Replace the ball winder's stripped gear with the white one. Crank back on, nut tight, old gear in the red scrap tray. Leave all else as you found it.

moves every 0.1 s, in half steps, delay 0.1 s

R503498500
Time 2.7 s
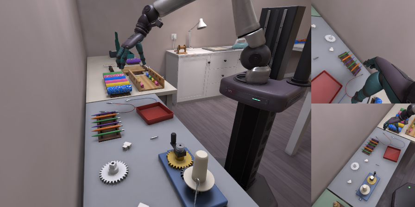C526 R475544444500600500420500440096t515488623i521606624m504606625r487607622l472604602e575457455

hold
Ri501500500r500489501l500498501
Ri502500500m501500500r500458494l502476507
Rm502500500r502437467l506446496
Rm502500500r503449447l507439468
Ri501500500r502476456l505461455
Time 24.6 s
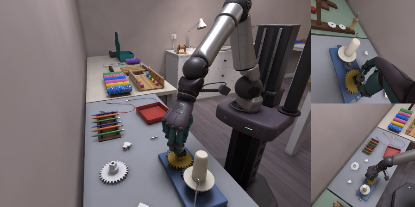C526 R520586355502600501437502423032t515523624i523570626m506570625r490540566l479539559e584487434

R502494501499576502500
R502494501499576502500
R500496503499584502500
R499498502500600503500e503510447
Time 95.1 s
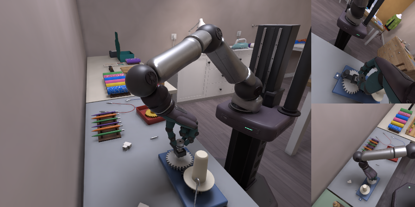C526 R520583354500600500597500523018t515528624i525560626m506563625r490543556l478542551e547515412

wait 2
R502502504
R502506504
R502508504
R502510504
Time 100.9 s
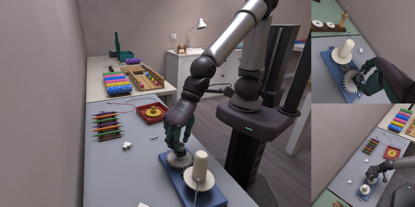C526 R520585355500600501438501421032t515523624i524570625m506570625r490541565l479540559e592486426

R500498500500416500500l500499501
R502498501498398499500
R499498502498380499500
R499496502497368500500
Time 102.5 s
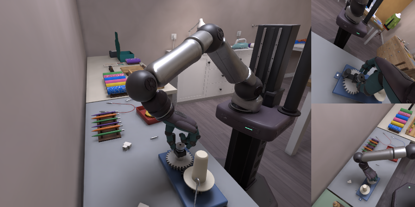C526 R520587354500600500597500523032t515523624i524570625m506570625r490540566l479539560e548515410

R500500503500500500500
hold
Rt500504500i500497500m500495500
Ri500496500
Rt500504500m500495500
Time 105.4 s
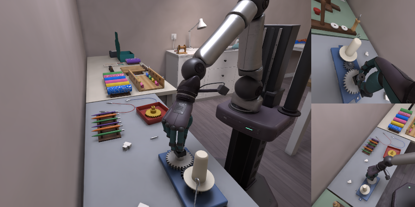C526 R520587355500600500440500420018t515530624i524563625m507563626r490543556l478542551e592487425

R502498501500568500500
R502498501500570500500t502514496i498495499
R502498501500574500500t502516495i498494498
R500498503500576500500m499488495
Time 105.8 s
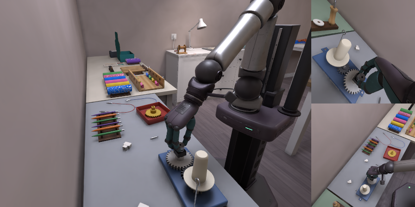C526 R520587355501600500413501450018t515530624i524563625m507563626r490543556l478542551e601487417

R500498503502584501500i499493498e556524416
R499498502502602501500
R499498502502620501500
R499496502500632503500
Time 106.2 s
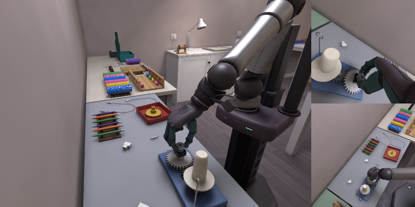C526 R520587355501600500400501500018t516529624i524563625m507563625r490543556l478542551e610492401

R502496501500620503500
R502498501502580501500
R502498501500538500500
Rt501516496i499496499m499490496
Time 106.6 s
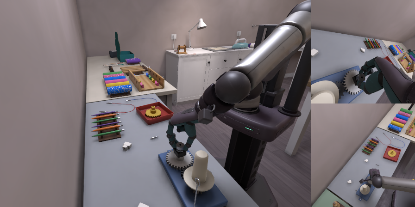C526 R520587355499600501417499556018t516529624i524562625m507562625r490543556l478542551e612500388

Rt501513497i499497499m499492497
hold
Rt501511497i500497499m499493497
R500498503500498500500t500504499i500499500m500497499
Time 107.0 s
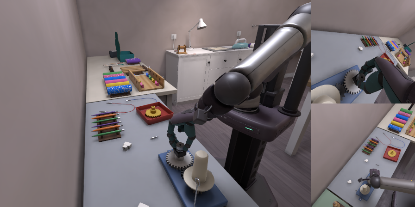C526 R520587355500600500420500560019t516529624i523563625m506563626r490543556l478542551e612501387

R500498503500496500500t500499500i500501500m501500500
R500492503500484500500t500497500i500503500m501503500
R502486501500468500500t500496500i500504500m500505500
R500484503498434499500t500495500i500506500m500508499r500498504l500499503
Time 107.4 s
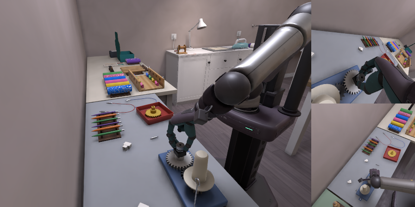C526 R520586355500600501417499556024t516526625i524565625m507565626r490543556l478542551e612499389

R500490503498402499500t500497500m500505500r500499503
R502496504500382500500m500502500r500498507l501498506
R503500503499378502500r500500504
R502498501499386502500r500500504l500500503
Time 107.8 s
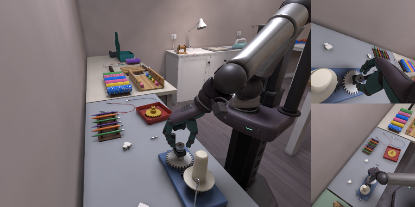C526 R520585355501600501400501503032t515523625i524570625m507571626r490541561l478540556e608490406

R502496501499402502500r500500502l500500502
R500494503499416502500r500500502l500500502
R500496503499426502500t500501500
R499496504499428502500r500499501
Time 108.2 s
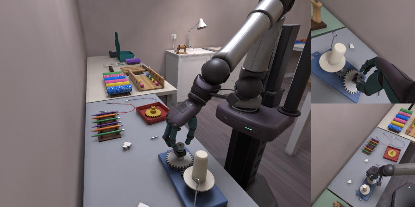C526 R521585355501600501414501448033t515523625i524570625m507570626r490541564l478539559e599486420

R497496503497428500500r500499501
R497496503497428500500
R499496502497428500500
R500498500497416500500r500500501
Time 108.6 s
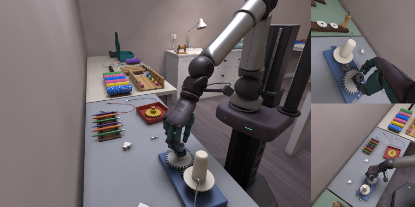C526 R520585355500600501443501418032t515524625i524570625m507570626r490540565l478539559e591487426

R502498501497400500500
R500498500497384500500
R499498502497372500500
R500498503500364500500
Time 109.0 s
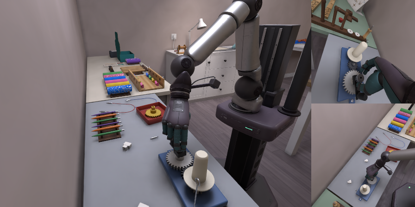C526 R520585354500600500498500400032t515524625i524570625m507570626r490540566l478539559e577491428

R500500506500360500500
R500500506500360500500e395568457
R500502506501360498500
R502502504503360500500
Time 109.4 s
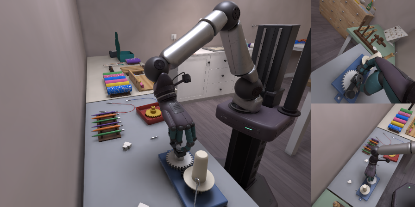C526 R520584354499600499571500430032t515524625i524570625m507570626r490540566l478539559e559501422

R500502503503358500500
R500504503503370500500
R500512503503398500500
R500516503503432500500
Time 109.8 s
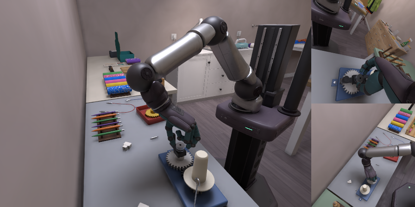C526 R520585354500600498600500501032t515524625i524570625m507570626r490540566l478539559e550512412

R500512503504464501500
R502506501
hold
hold
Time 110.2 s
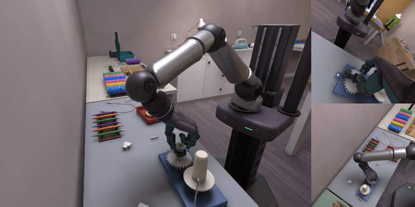C526 R520587355500600500597500523032t515524625i524570625m507570626r490540566l478539559e549514409

R500500503500500500500
Rt500504500i500497500m500496500
Rt500505500i500495500m500494500
Rt499505500m500494500
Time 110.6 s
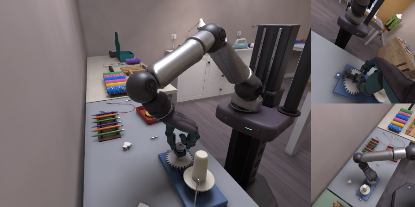C526 R520587355500600500597500523026t516526625i524568625m507567626r490540566l478539559e549514409

Rt499505500i500495500m500494500
Rt499500500i500495500m500494500
Ri500495500m500499499
Rt500504499i500499500m500497499
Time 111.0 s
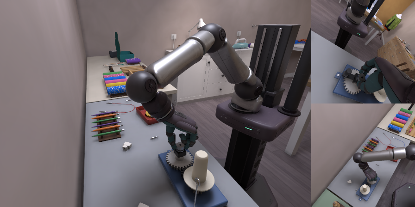C526 R520587355500600500597500523022t515526625i524563626m507563626r490540566l478539559e549514409

Rt501512497i499498499m499495498r500500499
Rt502518495i499495498m499492497r500500497l501500497
Ri499493497m499491496
R502498501500502500500t501514496i499494498m500492497r500500497
R502498501500536500500r500500497l501500498
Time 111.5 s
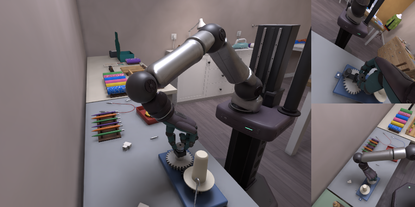C526 R520587355500600500597500523019t515529624i524563625m506563626r490540564l479540557e549514409

R502498501499580502500i499495499r500500497l500500498
R502498501499614502500r500500497l500500498e530448557
R502498501500630500500r500500497l500500498
R502498501498636499500
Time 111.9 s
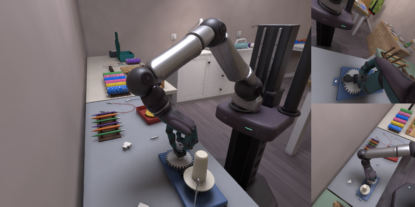C526 R520587355500600500595501469019t515528624i524563625m506563626r490540560l479540554e553507417

R500498503498636499500r500501497l500501498
R500498503497636500500
R500498503499636502500t501516496i499494498
R500498503499636502500t501517495m499491496r499501499l500501499
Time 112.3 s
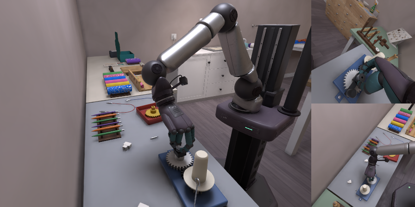C526 R520587355500600500543500410019t515528624i524562625m506563626r490541557l478541552e567495426

R500498503500636500500t501519495i499493498
R499498502499624502500r500501499l500501499
R499496502499610502500t502519495m500490496r500502499
R500498503500598503500t502516495i499494498m500490496
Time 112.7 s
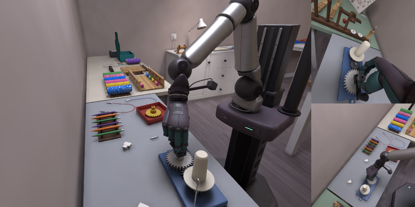C526 R520587355501600500471500404018t514529624i524562625m506563626r490542556l478542551e584488427

R500498503499586502500t502513496i499495498m500492497
R500498503499576502500
R500498503499570502500t502512497
R500498500500568500500
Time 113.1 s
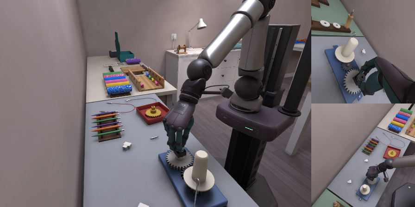C526 R520587355500600500430500429019t515529624i524563625m506563626r490543556l478542551e594486423

R500498500500570500500
R500498503500572500500
R500498503500574500500t501514496m500491497e561516429
R500498503499578502500t501516495i498493498m500490496
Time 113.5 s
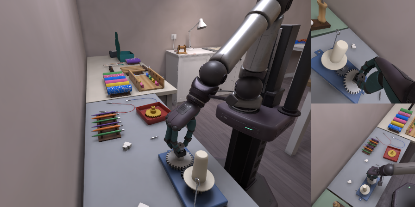C526 R520587355501600500407501463019t515529624i524563625m506563626r490543556l478542551e603488413

R500496503500594503500t501518495i498492498m499489496
R500496503502614501500
R499496502502630501500
R500496503499628502500t501512496i499494498m500492497
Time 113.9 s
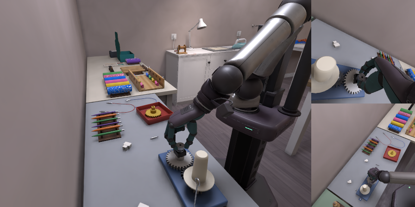C526 R520587354501600500403500523018t515529625i523562625m506563626r490543556l478542551e613496395

R502498501499592502500t501514496
R503498503t501516495i499494498m500491496
Rt501514497i499495499m500492497
R502498504501504498500t501513497
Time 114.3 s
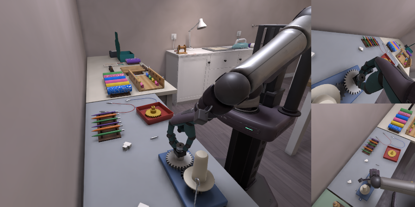C526 R520587354500600500420500560019t515529624i524562625m507563626r490543556l478542551e614503385

Rt501514496
R500498503t501516495i499493497m499491496
Rt501518495m499490496
R500498503500498500500t501509498i499496499m500495498
Rt500499500i500500501m501500500
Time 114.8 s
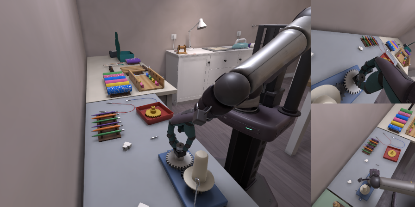C526 R520587354500600501420500560018t515529625i524562625m506563626r490543556l478542551e614503384

R502494504500488500500t500498500i500502501m500502500
R500486503500474500500t500496500i500504500m500504500
R500484503500444500500t500494499i500507499m500508499r500499502l500499501
R500488503497410500500m500506499r500496504l501497503
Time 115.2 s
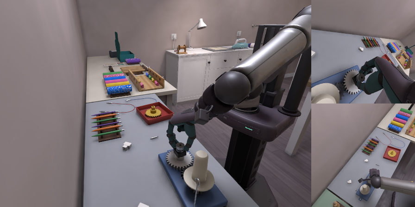C526 R520586355500600501415500552025t515525625i524565626m507566626r490543556l478542551e615500388

R502494504497386500500t500498500i500504500r500499505l500499504
R503498503498378499500t500501500m499500500r500499503l500499503
R502500501499382502500r500501505l500501504
R502498501499398502500l501499504
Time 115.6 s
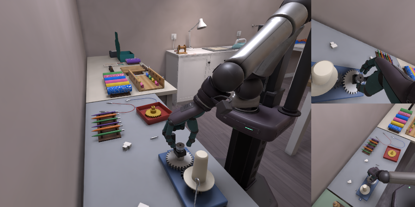C526 R520585355501600501400501491033t515522624i524571625m507571625r490541561l478540555e608489408

R500496503497414503500l501499504
R500494503499426502500r500500502
R499494502499430502500
R499496502499428502500r500499501
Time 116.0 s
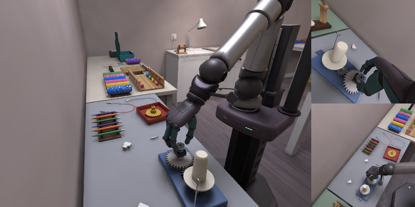C526 R520586355501600501418501443032t515523624i524571625m506571625r490541565l479539559e598486420

R497496503499428502500r500499501
R499496504497426500500
R500496503497420500500
R502498501497404500500
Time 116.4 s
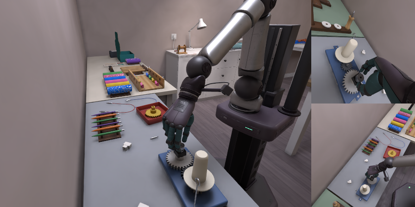C526 R520585355500600501449501414032t515523624i524571625m506571625r490540566l479539559e589487426

R500498500497388500500
R500498500498374499500e403536490
R499498502498366499500
R500500503500362500500
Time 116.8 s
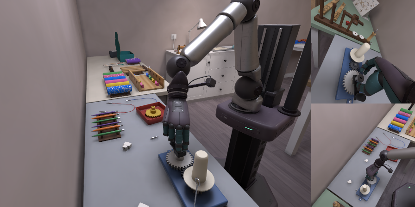C526 R520585354500600500502500400032t515523624i524571625m506571625r490540566l479539559e579490427

R500500506500360500500
R500500506500358500500
R500502506501358498500
R499502504503360500500
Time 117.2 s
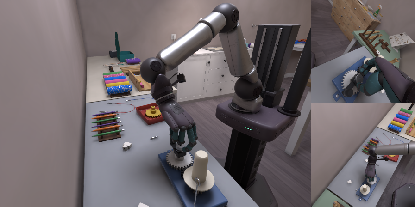C526 R520585354499600499581500441032t515523624i524571625m506571625r490540566l479539559e558503419

R500504503503364500500e452568424
R500510503503390500500
R500516503503422500500
R500514503504456501500
